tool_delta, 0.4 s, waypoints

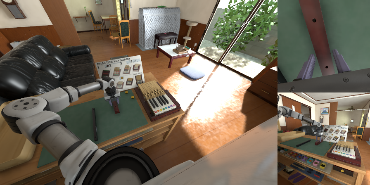R -197 605 461, 0 100 0, 93 0 38, 45. Base. Camera 661, 0 72 69, 100 0 0

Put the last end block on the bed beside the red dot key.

R500500500500500501460 B500500500
